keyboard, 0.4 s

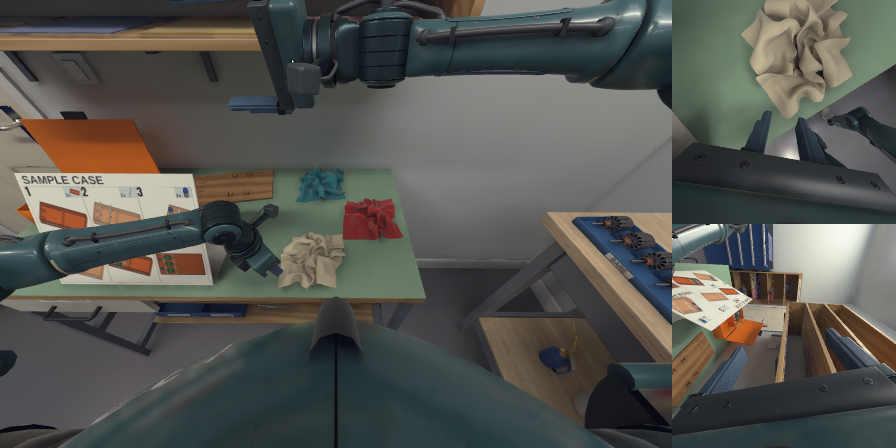R -151 71 344, -99 6 12, -9 -96 -26, 110. L -158 484 297, 17 97 19, 70 2 -71, 34. Base. Head 0 48. Camera 576, 0 74 67, 100 0 0

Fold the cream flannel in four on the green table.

R> d36 f103 w45 k42 e25 j2
